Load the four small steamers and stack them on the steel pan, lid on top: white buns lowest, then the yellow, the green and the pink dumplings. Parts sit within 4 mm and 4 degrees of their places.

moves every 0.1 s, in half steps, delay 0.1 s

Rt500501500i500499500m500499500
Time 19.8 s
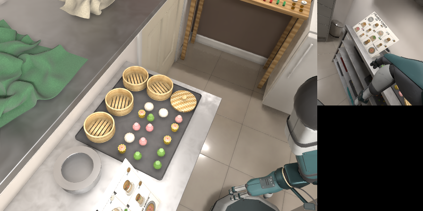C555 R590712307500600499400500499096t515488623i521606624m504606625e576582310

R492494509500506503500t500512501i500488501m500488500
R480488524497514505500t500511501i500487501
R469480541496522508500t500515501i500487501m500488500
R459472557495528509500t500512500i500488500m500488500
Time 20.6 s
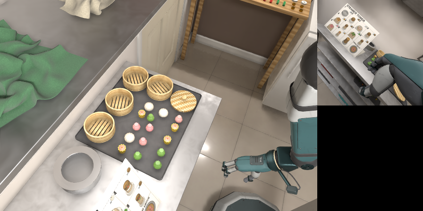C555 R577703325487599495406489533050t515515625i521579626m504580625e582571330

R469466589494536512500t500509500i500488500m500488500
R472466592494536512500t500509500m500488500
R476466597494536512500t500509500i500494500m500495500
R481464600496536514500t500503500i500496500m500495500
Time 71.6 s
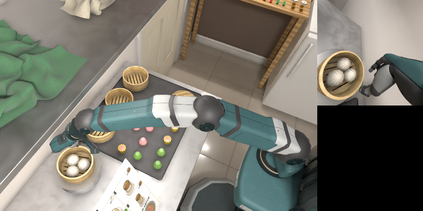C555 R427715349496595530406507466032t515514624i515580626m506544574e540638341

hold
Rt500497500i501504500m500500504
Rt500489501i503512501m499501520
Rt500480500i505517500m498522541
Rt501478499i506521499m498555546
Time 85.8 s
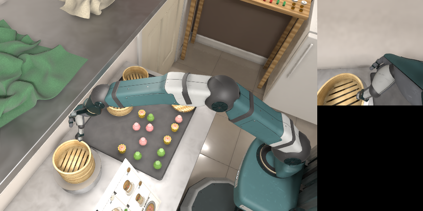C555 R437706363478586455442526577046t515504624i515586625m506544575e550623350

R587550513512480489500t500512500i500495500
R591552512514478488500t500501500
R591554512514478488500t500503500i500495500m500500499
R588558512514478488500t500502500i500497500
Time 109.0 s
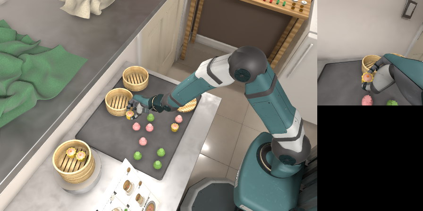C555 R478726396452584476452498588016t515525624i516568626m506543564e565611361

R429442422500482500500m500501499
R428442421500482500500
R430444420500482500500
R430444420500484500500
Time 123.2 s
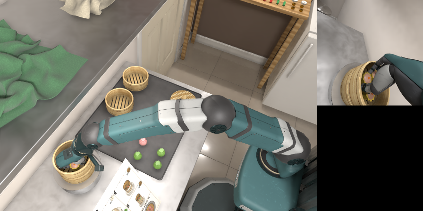C555 R436715334502598518403507475022t515521624i515572625m507544570e544630336

R505446514m500500502
R512446531500506500500m499500502
R515452546500508500500
R513466544500508500500
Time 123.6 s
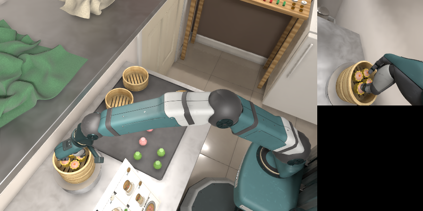C555 R438705339503598518402506479022t515521624i515572625m506544573e548624338

R511478534m500500501
R506490520
hold
R499500503499500498500
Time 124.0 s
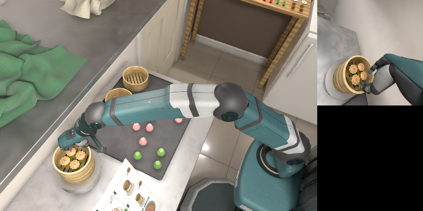C555 R439702344503598518402506481022t515521624i515572625m506543574e550622340

R500500500
hold
R500500500500500500500i500501500
Rt500496501i501505501m500500504
Rt500487502i502514502m499502520
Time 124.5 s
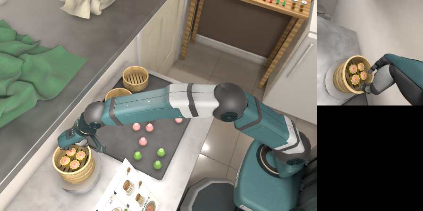C555 R439702344504598518402507481023t515520625i515574626m506543575e549622340

Rt500475500i501525500m498522542
Rt500473498i503526498m497555546
Rt500478497i503518497m499554531
Ri505510498m500539511
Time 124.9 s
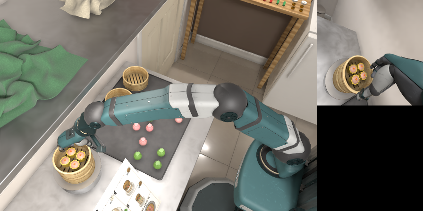C555 R439702344504598518402507481086t515493624i518602625m503586625e549622340

Ri503504499m501520500
hold
R502498503t500505501i500492501m500494499
R506494515500504500500t500516501i500488501m500489499
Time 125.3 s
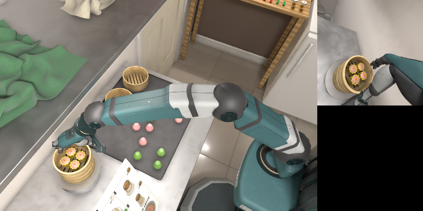C555 R439702344504598518402507481096t515488623i521604625m504604625e549622340

R511492534498508501500t500516501i500486501m500488500
R518496558496514501500t500513500i500488500m500488500
R526502579494522499500t500512500i500488500m500488500
R528508590490530500500t500513500i500489500m500488500
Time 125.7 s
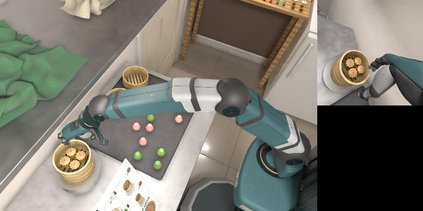C555 R443701355505599515401506491066t515506624i521587625m504587625e552620344

R529512592488534501500t500513500i500488500m500488500
R530512589487536502500t500511500i500488500m500488500
R529512587487536502500t500509500i500488500m500488500
R529512587487536502500t500509500i500488500m500489500
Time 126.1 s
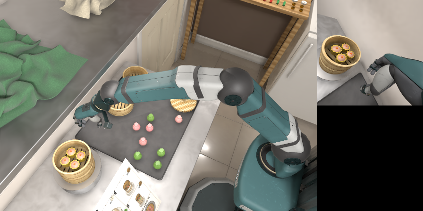C555 R449704372506600504401506516037t515520624i521573626m504572625e555618351

R529514587485536503500t500509500i500494500m500495500
R530514586486538505500t500503500i500495500m500496500
R529514584486536505500t500503500
R529514584488536504500t500501499i500496499
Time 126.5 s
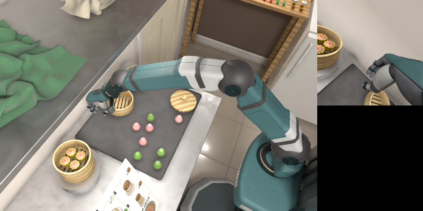C555 R454707389503600492409506541024t515527624i521565626m504566625e557618358

R527516586488536504500t501506498i500495498m500497499
R530516586486536505500t500501500i500499500m500499500
R530516586487536506500t500504500i500498500m500499500
R530514586487536506500t500506499i500497500m500499500
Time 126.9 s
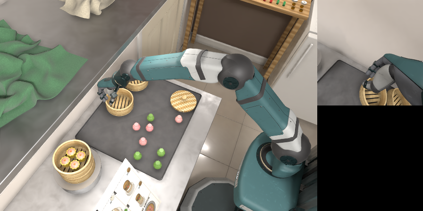C555 R460710406496598483423508563018t515530624i521562625m504564625e558619365

R530516586487536506500t500499500i500502500m500501500
R532518585487536506500t500497501
R532516585487536506500
R533514587488536508500
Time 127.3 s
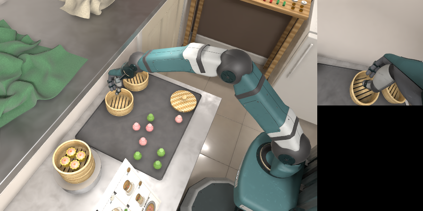C555 R465713423487596476442512580020t515529624i521564625m504565625e560622372

R533518587488536508500
R533518587488536508500
R533518587488536508500
R533518587488536508500
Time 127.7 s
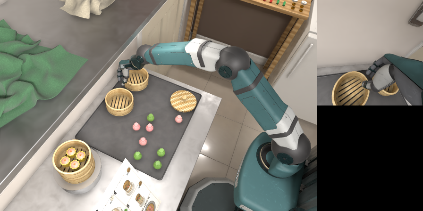C555 R471717441474593473464517592021t515529625i521564625m504565625e561627380

R533520587490536510500
R533520587490536510500
R534520588490536510500
R536522592490536510500
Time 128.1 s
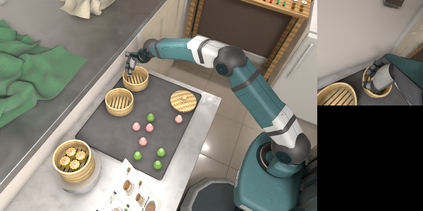C555 R477721458461588473487523596021t515529625i521564625m504565625e563634388

R538526598491534508500
R537528596495528506500
R533528587498520504500
R524526563499512503500
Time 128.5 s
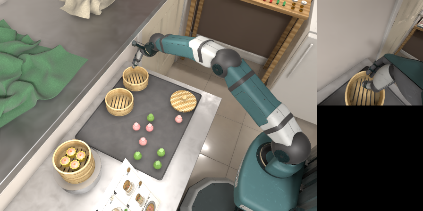C555 R484726477453585478506528596021t515529625i521564625m504565625e565645397

R517522542501508502500
R509514523
R504504509
hold
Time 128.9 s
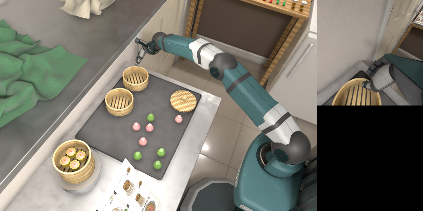C555 R486729483451585480509528596021t515529625i521564625m504565625e565651400

hold
hold
R500522500
R500544500
